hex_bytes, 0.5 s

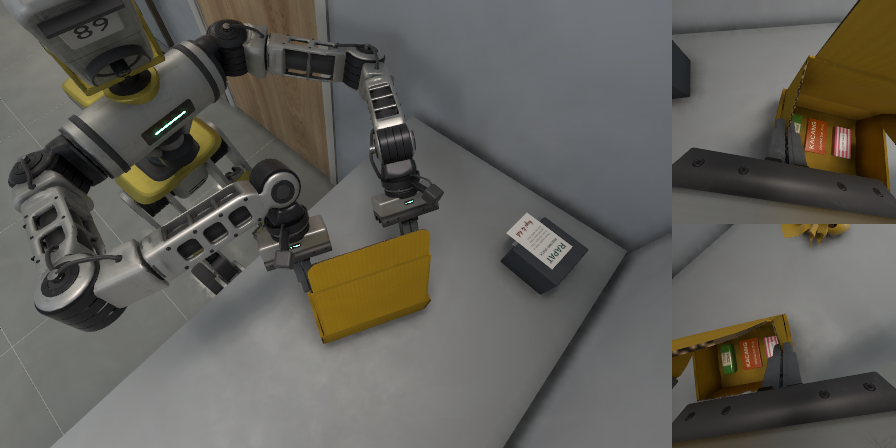R -72 608 184, 16 88 -45, -95 0 -32, 1. L 127 640 264, 21 77 -60, -94 0 -33, 1. Base. Camera 785, -3 90 44, 100 4 0

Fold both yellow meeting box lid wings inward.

66B8028887FCB5580FFF36A97FE89F7F3B6A7F8FEE800800800
